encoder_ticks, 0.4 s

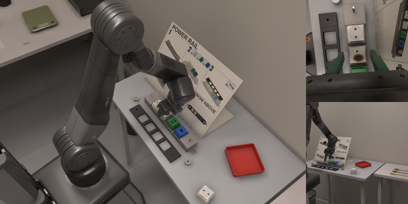R joints 9 34 102 29 48 70, 451 -35 66, 6 36 -93, 99 -16 0, 60. Torso joints 425. Camera -56 -481 1005, 42 44 -80, 72 -69 0
2147,2433,3209,2383,2593,2844,60,425

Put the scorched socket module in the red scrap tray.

2149,2470,3213,2406,2556,2812,60,425
